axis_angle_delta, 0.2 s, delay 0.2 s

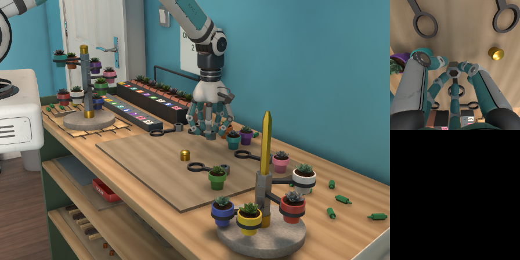R 632 303 74, 0 0 -100, -72 70 0, 53, tips 0 -34 147, 19 -3 151, 21 28 146, -21 28 146, -20 -4 151. Camera 160 -844 504, 33 89 -33, 94 -35 0

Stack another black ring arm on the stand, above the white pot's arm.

position: -1.3 -9.1 8.1; rotation: 0.02 0.02 -1.00 13.1; gripper: 5.4; thumb: 0.0 0.0 0.0; index: -1.7 0.2 -0.8; middle: 0.0 0.0 0.0; ring: 0.0 0.0 0.0; little: 1.8 0.1 -0.8
